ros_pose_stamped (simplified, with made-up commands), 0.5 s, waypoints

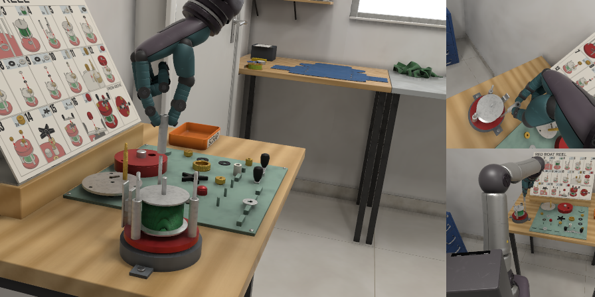R 603 -118 171, -6 19 -98, 98 18 -3, 0, tips 15 35 124, 16 56 126, 7 45 63, -10 42 56, -22 42 51. Base. Camera 588 554 339, -10 -95 -29, -99 8 8
pose: {position: {x: 0.6026, y: -0.1178, z: 0.1715}, orientation: {x: -0.638, y: -0.763, z: -0.053, w: 0.086}}
gripper: {position: 0.0004}
thumb: {thumb_x: 0.0151, thumb_y: 0.0352, thumb_z: 0.1243}
index: {index_x: 0.0162, index_y: 0.0562, index_z: 0.1255}
middle: {middle_x: 0.0068, middle_y: 0.0449, middle_z: 0.0634}
ring: {ring_x: -0.0103, ring_y: 0.0418, ring_z: 0.0560}
little: {little_x: -0.0218, little_y: 0.0416, little_z: 0.0510}
base: {forward: 0.0000, left: 0.0000, turn_left: 0.000}

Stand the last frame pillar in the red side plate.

pose: {position: {x: 0.6024, y: -0.1182, z: 0.1594}, orientation: {x: -0.638, y: -0.763, z: -0.052, w: 0.087}}
gripper: {position: 0.0000}
thumb: {thumb_x: 0.0162, thumb_y: 0.0463, thumb_z: 0.1205}
index: {index_x: 0.0176, index_y: 0.0445, index_z: 0.1211}
middle: {middle_x: 0.0068, middle_y: 0.0449, middle_z: 0.0632}
ring: {ring_x: -0.0101, ring_y: 0.0417, ring_z: 0.0565}
little: {little_x: -0.0213, little_y: 0.0416, little_z: 0.0508}
base: {forward: 0.0000, left: 0.0001, turn_left: 0.000}
